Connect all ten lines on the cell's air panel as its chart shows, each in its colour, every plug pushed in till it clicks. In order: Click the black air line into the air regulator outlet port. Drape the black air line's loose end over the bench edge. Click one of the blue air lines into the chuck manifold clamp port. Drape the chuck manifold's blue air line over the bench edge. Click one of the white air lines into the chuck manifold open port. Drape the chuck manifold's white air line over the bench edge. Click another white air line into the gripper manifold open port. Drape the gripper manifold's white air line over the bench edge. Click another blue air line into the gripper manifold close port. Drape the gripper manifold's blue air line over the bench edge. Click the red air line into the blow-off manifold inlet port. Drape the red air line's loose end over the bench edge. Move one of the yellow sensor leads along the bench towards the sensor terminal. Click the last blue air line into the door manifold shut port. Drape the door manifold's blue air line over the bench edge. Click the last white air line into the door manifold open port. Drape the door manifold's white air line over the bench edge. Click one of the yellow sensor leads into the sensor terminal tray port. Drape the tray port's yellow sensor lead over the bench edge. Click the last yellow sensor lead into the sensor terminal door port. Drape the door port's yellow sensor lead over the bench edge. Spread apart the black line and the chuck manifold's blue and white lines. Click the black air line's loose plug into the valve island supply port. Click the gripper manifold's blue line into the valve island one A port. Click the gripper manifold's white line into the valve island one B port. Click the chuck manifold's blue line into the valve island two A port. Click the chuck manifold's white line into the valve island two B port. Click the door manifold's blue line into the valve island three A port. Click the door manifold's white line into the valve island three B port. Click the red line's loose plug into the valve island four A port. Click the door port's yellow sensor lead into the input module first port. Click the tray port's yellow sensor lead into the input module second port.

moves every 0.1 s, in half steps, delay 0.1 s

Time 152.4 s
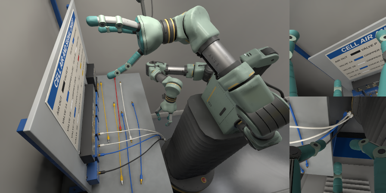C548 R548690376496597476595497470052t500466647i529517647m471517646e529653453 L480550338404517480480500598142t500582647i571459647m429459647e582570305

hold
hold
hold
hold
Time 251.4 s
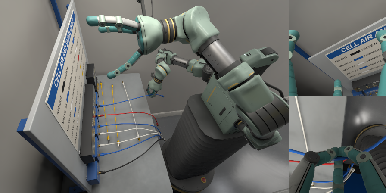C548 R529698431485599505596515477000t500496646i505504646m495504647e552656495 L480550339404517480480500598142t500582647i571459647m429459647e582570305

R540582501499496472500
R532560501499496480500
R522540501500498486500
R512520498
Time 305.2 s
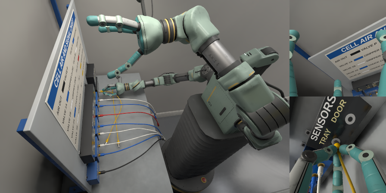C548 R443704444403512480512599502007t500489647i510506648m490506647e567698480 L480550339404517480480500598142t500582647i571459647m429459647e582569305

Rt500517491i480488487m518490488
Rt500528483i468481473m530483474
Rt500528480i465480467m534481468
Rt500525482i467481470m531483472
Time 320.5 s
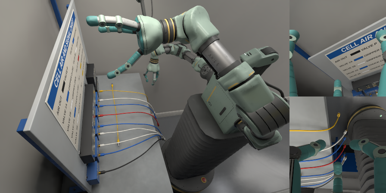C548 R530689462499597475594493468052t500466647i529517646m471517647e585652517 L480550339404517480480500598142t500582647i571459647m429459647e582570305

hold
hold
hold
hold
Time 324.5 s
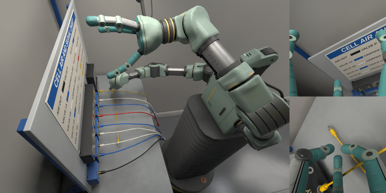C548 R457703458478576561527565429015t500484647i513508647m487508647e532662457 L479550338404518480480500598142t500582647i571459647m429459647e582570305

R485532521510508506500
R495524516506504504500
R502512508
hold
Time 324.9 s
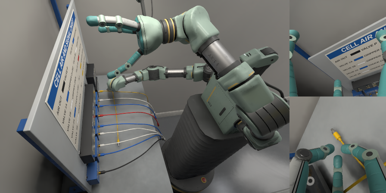C548 R455707462478572566523570432015t500484647i513508647m487508647e531663454 L480550339404517480480500598142t500582647i571459647m429459647e582569305

R504498500
hold
Rm500499500
hold
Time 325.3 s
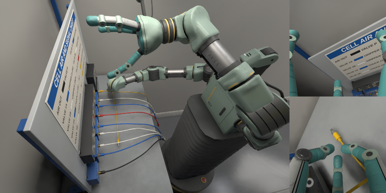C548 R454708462478572566523570432015t500484647i513508647m487508647e531663454 L480550338404517480480500598142t500582647i571459647m429459647e582570305

hold
R506496498
hold
Rm500501500
hold
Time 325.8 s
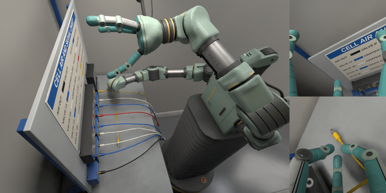C548 R455708462478572566523570432015t500484647i513508647m487507647e531663454 L480550339404517480480500598142t500582647i571459647m429459647e582570305

hold
hold
R504502506
R502508514
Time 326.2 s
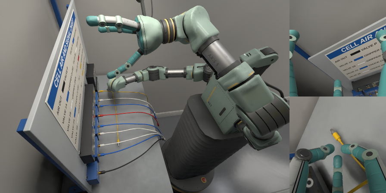C548 R455708462478572566523570432015t500484647i513508647m487508647e531663454 L480550339404517480480500598142t500582647i571459647m429459647e582570305

R497522528
R493530536
R493536536
R495536528
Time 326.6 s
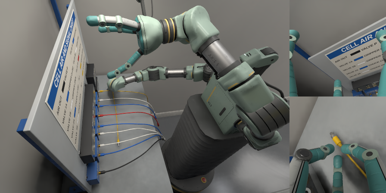C548 R453713468478572566523570432015t500484647i513508647m487508647e532664454 L480550339404517480480500598142t500582647i571459647m429459647e582570305

R500528514
R502518504
R504508498
hold
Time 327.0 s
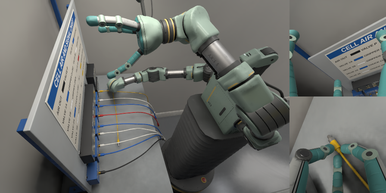C548 R452717469478572566523570432014t500484647i513506646m487506646e532665453 L480550338404517480480500598142t500582647i571459647m429459647e582570305

hold
Ri500503501
Rm499503501
hold
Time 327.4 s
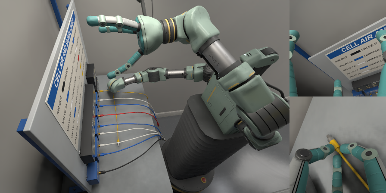C548 R452717469478572566523570432014t500484647i513506646m487506646e532665453 L480550338404517480480500598142t500582647i571459647m429459647e582570305

R506502500t500506500i496500501m503500501
R506504500
R506508500t500506500i495499501m504499501
R506510500t500501499i499501500m504499500
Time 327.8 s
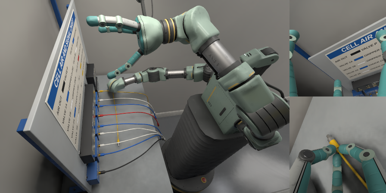C548 R452717469478571566523570432007t500488648i510504647m490504646e532666453 L480550338404517480480500598142t500582647i571459647m429459647e582570305

R506512500498500500500t500500499i500502500m505499500
R506514500m505499500
R506514502t500508496i491499496m507498496
Rt500509496i490499496
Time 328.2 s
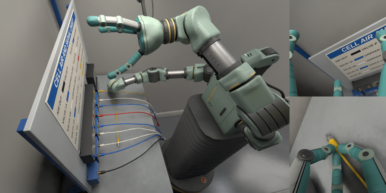C548 R452718469477571566522570432006t500486647i511502646m493502646e532666453 L480550338404517480480500598142t500582647i571459647m429459647e582570305

hold
hold
hold
hold
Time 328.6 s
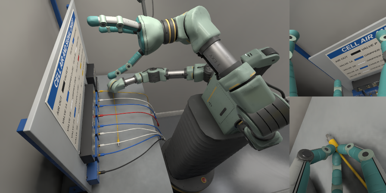C548 R452718469477571566522570432005t500486647i510502646m493502646e532666452 L480550338404517480480500598142t500582647i571459647m429459647e582570305

hold
hold
hold
R506506502
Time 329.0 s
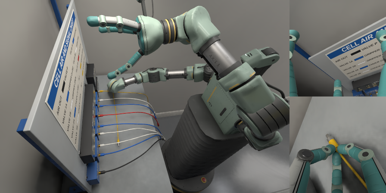C548 R452718469477571567522570433005t500486647i510502646m493502646e532666452 L480550338404517480480500598142t500582647i571459647m429459647e582570305

R506500502
R506486502
R506470500
R506452500500494500500
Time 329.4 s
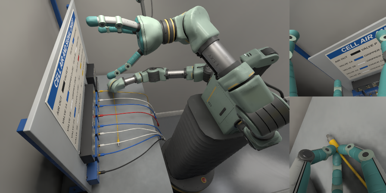C548 R452717469478572566523570432002t500491645i509503646m492503646e532665454 L479550339404518480480500598142t500582647i571459647m429459647e582570305

R508440496500488500500
R512438494500480502500t500503499
R514442492500472502500
R516454493502470502500
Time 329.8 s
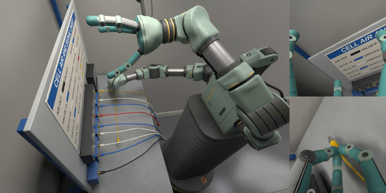C548 R453707469470572563529570435001t500493645i509503646m492503646e534664463 L480550338404517480480500598142t500582647i571459647m429459647e582569305

hold
hold
R502494498
hold
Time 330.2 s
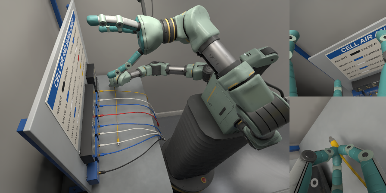C548 R454704468465571561535570438000t500493645i509503646m492503646e536663468 L480550339404517480480500598142t500582647i571459647m429459647e582570305

hold
hold
hold
hold
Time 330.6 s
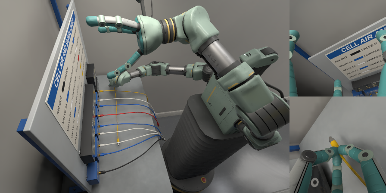C548 R454704468465571561535570438000t500494645i509503646m492503646e536663468 L480550338404517480480500598142t500582647i571459647m429459647e582570305

hold
R504492498500496500500
R506488496500492500500
R510480494502482502500
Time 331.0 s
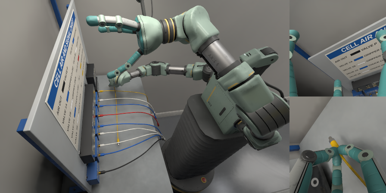C548 R454703468464571560536570439000t500494645i509503646m492503646e536663469 L479550338404517480480500598142t500582647i571459647m429459647e582570305

R512474492502474504500
R512468492502464504500
R512466490502460504500
R512470492502456502500
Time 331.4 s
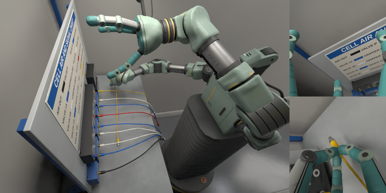C548 R455699467452570553545572447000t500494644i509503646m492503646e541662477 L480550339404517480480500598142t500582647i571459647m429459647e582570305

R510476492502454502500
R508484494502452502500
R506490496502452502500
R506494496502452502500
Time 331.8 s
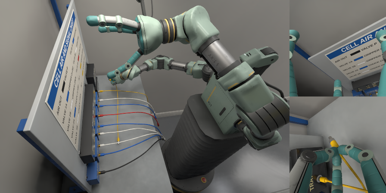C548 R455696465438568538557573463000t500494644i509503646m492503646e547660487 L480550339404517480480500598142t500582647i571459647m429459647e582570305

R504494498500452502500
R504496496500452502500
R502498496500452502500
R500500492502452502500
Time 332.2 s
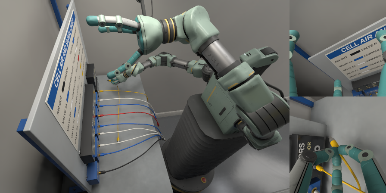C548 R455696464429568519565574480000t500494644i509503646m492503646e554659496 L480550339404517480480500598142t500582647i571459647m429459647e582570305

R496502492502452502500
R494504490502454502500
R492506490500456502500
R486508490500460504500
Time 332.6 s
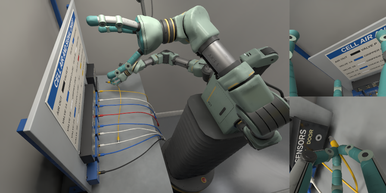C548 R454698462426567500567574500000t500494644i509503646m492503646e558657500 L480550339404517480480500598142t500582647i571459647m429459647e582570305

R480510489500466504500
R474510489500474502500
R472510489500482502500
R478508493500488502500
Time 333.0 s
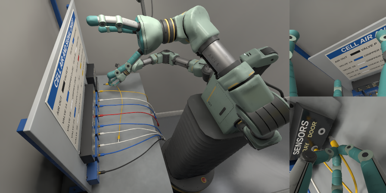C548 R450700461426566487565575511000t500494644i509503646m492502646e557658499 L480550339404517480480500598142t500582647i571459647m429459647e582570305

R486506496
hold
hold
R502496498
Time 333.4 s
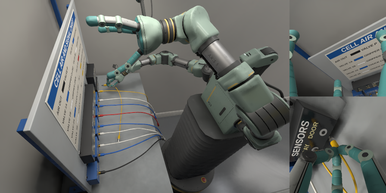C548 R447701460426565484564576513000t500494644i509503646m492502646e556659498 L480550339404517480480500598142t500582647i571459647m429459647e582570305

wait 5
R502496498
hold
hold
hold
R494496498500494506500
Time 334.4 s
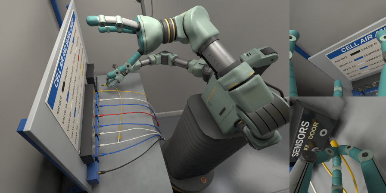C548 R447701460426565485564576513000t500494644i509503646m492502645e556659498 L480550339404517480480500598142t500582647i571459647m429459647e582570305

R488498498498490514500
R482502497497486520500
R484502497497486520500
R490500498498490514500
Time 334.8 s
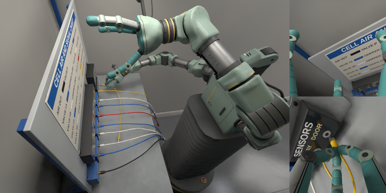C548 R444702460422558479556581516000t500494644i509503646m492502645e556661498 L480550339404517480480500598142t500582647i571459647m429459647e582570305

hold
hold
hold
hold
R502496496
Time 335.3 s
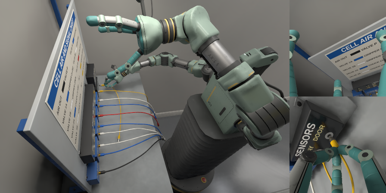C548 R443702459420556476553583516000t500494644i509503646m492502645e556661498 L480550338404517480480500598142t500582647i571459647m429459647e582570305

R502498494
R500498494
R496496494
R494496494
R492496494
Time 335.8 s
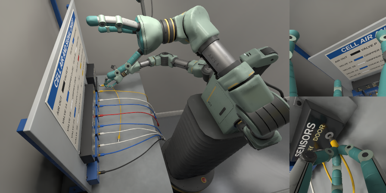C548 R442702459420556476553583516000t500494644i509503646m492502645e556661497 L480550339404517480480500598142t500582647i571459647m429459647e582570305

hold
hold
hold
hold
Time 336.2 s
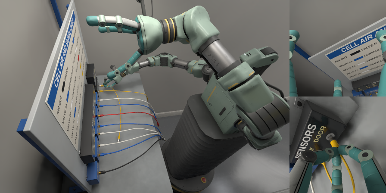C548 R442702459421556476553583516000t500494644i509503646m492502645e555662496 L480550339404517480480500598142t500582647i571459647m429459647e582570305

R500496498
R496496496
hold
R494496496
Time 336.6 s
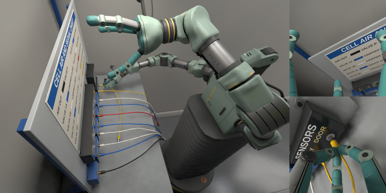C548 R441702458421556476553583517000t500495644i509504646m493502645e555662495 L480550339404517480480500598142t500582647i571459647m429459647e582570305

R494498496
R492498496
hold
hold
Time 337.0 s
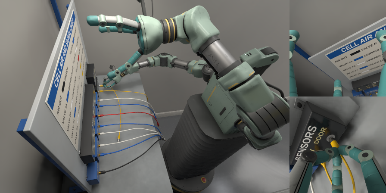C548 R440702459421556476553583516000t500495644i508505646m492504646e554662495 L480550339404517480480500598142t500582647i571459647m429459647e582570305

hold
R500496496t500499500i495497497m506497497
R502496496t500495502i499500499m501500499
R504496496t500491502i505503500m496503500
R504498496500500502500t500490502i506504500m494504501
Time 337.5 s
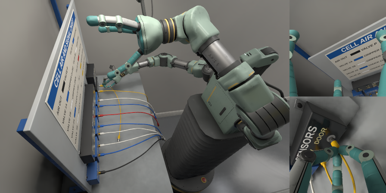C548 R440702458421556476553583516005t500490646i510506646m491505646e554662495 L479550339404518480480500598142t500582647i571459647m429459647e582570305

R504500498498502506500i506503501m494505501
R506500500496504514500m496503501
R506500500493504524500i501501500m499501500
R504502498493506532500
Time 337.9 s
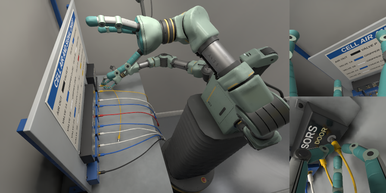C548 R440702458417550477548587514018t500483647i515509647m485509647e556664496 L479550338404517480480500598142t500582647i571459647m429459647e582570305

R504504494491506536500
R502506492491506538500
R502506494489506540500
R502506496491506540500
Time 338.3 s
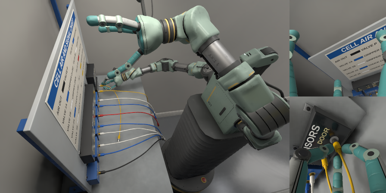C548 R440703458407529477529596507018t500483647i515509646m485509646e561677494 L480550339404517480480500598142t500582647i571459647m429459647e582570305

R504504500491506534500
R504504502495506526500
hold
hold
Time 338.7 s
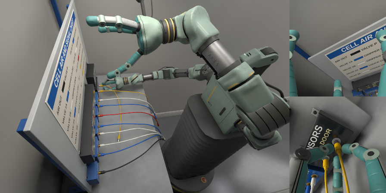C548 R440704458403513479513599503018t500483647i515509646m485509646e566691487 L480550338404518480480500598142t500582647i571459647m429459647e582570305

hold
Rt500504500i497498500m503498500
Rt500505500m504498500
Rt500505500i496497500m504498500
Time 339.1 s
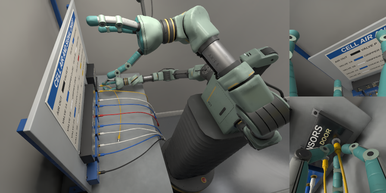C548 R440704458403512479512599503013t500486647i513508646m487508647e566692487 L480550339404517480480500598142t500582647i571459647m429459647e582570305

Rt500505500i496497500m504497500
Rt500505500i496497500m504497500
Rt500501500i496498500m504497500
Rt500507496i491495494m509495494
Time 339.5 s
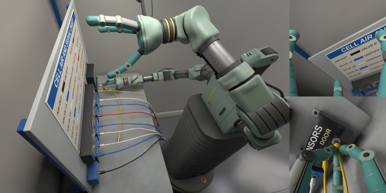C548 R440704458403512480512599503006t500490647i510506647m490506648e566692487 L480550339404517480480500598142t500582647i571459647m429459647e582570305

Rt500521486i474485479m526485479
Rt500534475i461478460m539478459
Rt500534472i460477455m541477454
Rt500533473
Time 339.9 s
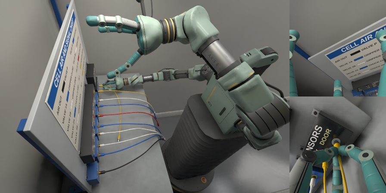C548 R440704458403512480512599503000t500494645i508504646m492504646e566692487 L479550339404517480480500598142t500582647i571459647m429459647e582570305

R500494496m540478455
R496490496
R494490494
R490490494
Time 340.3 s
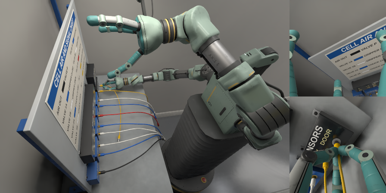C548 R440703458403513480512599503000t500494645i508504645m492504646e566691487 L480550339404517480480500598142t500582647i571459647m429459647e582570305

R488492494
R486492494498500502500
R484492493
R482492491
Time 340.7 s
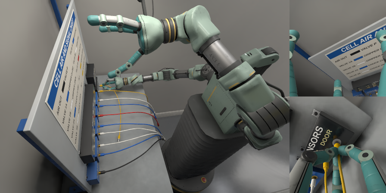C548 R439703458403513480512599502000t500494645i508504645m492504646e564691486 L480550339404517480480500598142t500582647i571459647m429459647e582570305

R482492491500500502500
R484490491
hold
hold
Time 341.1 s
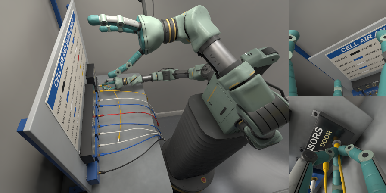C548 R438703458403513480512599503000t500494644i508504646m492504646e564691485 L480550339404517480480500598142t500582647i571459647m429459647e582570305

hold
R490494494
R496496494t500532474i461478456m540478456
R498496494t500523483i469482470m532482470
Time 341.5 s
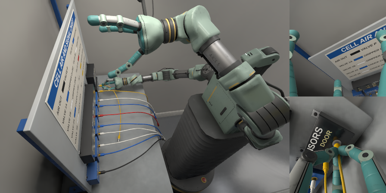C548 R438703458403513480512599502000t500494645i508504646m492504646e564691486 L480550339404517480480500598142t500582647i571459647m429459647e581570305

R500498494t500504496i489494491m511494491
Rt500489501i506504500m494504500
R500498494t500486502i509506501m491506501
R502496494t500485503i509507502m490508502
